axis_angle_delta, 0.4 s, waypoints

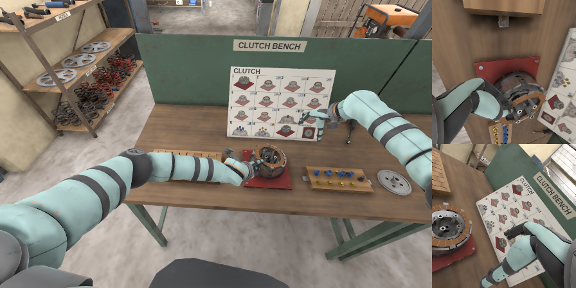R 643 -236 218, 0 0 -100, 83 56 0, 81, tips 13 -10 103, 18 89 104, 4 90 105. L 542 -79 109, 77 -63 -5, 7 1 100, 0, tips 13 -34 104, 14 -45 105, 5 -38 52. Base. Head 11 47. Camera 75 14 703, 66 13 -74, 19 -98 0

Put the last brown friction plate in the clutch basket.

right position: 0.0 0.0 0.0; rotation: -1.00 0.00 -0.02 0.1; thumb: 0.0 0.0 0.0; index: -0.1 0.0 0.0; middle: 0.0 0.0 0.0
left position: 0.0 0.0 -1.0; rotation: -0.32 0.14 -0.94 0.2; thumb: 0.2 -1.0 -0.4; index: 0.1 1.1 -0.4; middle: 0.0 0.0 0.0
base: 0.0 0.0 0.0
head: 0.0 -0.1
